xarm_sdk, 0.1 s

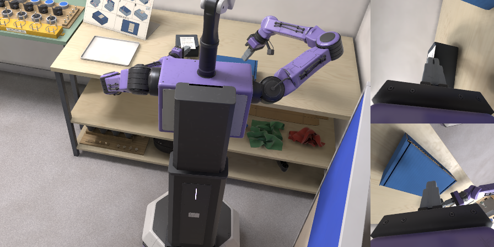R 498 -188 917, 6 41 -91, -73 63 24, 0. L 676 100 817, 89 -44 -9, -11 -2 -99, 2. Base. Camera -1141 27 2081, 71 2 -71, 7 -100 4
right.set_servo_cartesian([498.0, -188.0, 916.5, 165.0, 19.9, -136.1])
right.set_gripper_position(0)
left.set_servo_cartesian([676.3, 99.9, 817.2, -95.2, -3.5, -115.8])
left.set_gripper_position(17)
base.move(0.0, 0.0, 0.0)

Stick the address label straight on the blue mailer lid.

right.set_servo_cartesian([498.1, -188.1, 916.5, 165.0, 19.9, -136.1])
left.set_servo_cartesian([676.6, 99.5, 817.4, -95.2, -3.5, -115.7])
left.set_gripper_position(0)
base.move(0.1, 0.0, 0.0)
